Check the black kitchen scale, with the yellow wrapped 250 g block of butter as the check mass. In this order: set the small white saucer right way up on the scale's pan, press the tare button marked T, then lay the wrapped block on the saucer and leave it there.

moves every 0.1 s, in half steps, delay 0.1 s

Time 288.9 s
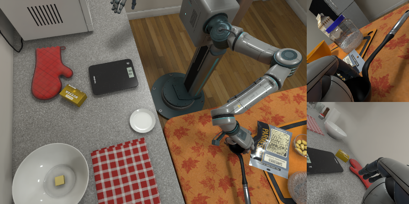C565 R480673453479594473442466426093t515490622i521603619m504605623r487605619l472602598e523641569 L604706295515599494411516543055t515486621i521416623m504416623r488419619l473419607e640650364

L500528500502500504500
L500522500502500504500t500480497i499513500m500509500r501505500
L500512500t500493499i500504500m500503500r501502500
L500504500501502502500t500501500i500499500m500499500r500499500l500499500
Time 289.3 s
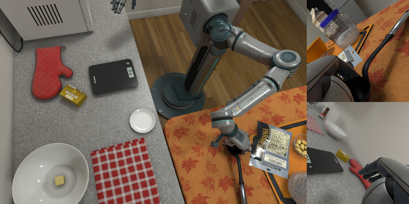C565 R480673452479594473442466426093t515490622i521603619m504605623r487605619l472602598e523641569 L604711295512599496411513544056t515486622i521415623m504415623r487418619l473419607e640651364

Lt500503500i500497500m500497500r500497500l500497499
L500498500500500500500t499505500i499497500m500496500r500495500l500495499
Lt499517500i499485497m500485499r501481500l500487496
Lt499526499i500482495m500482499r501479500l500484494
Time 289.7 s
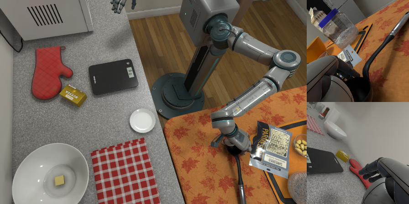C565 R480673452479594473442466426093t515490622i521603619m504605623r487605619l472602598e523641569 L604711295512599496411512544070t515494622i521408622m504408623r487410620l473413605e640652364

Lt500518500i500487497m500486500r500487500
Lt500507499m500494500r500497500l499493496
Lt500499500i500501500m500499500r500499500l499496498
Li500501500
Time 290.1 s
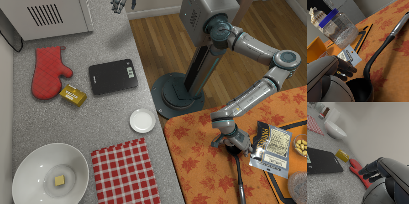C565 R480673452479594473442466426093t515490622i521603619m504605623r487605619l472602598e523641569 L604711295512599496411512544093t515511622i521396619m504395623r488396620l472400599e640652364

hold
hold
L500490500t500502499i500497499m500498499r500498499l500498498
L500476500t500504498i500495498m500496498r500495497l500496498
L499460503498506501500i500496498
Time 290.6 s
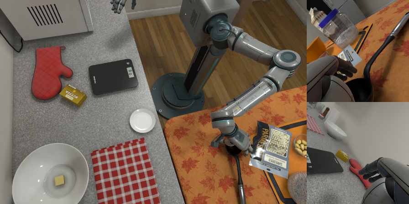C565 R480673452479594473442466426093t515490622i521603619m504605623r487605619l472602598e523641569 L604710295512599496411512544093t515511621i521395618m504394622r488394619l472398598e640651364

L494446507499512503500t500503498i500497498m500497498l500497498
L486436518500522500500
L481436526502528499500
L479448530502528499500e524506522
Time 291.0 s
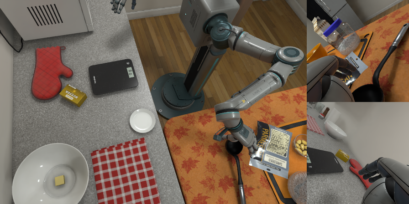C565 R480673452479594473442466426093t515490622i521603619m504605623r487605619l472602598e523641569 L602698298511599494417512555093t515515619i521392616m504390620r488390617l472394596e644649369

L478464528500526500500
L486482518500516500500
hold
hold
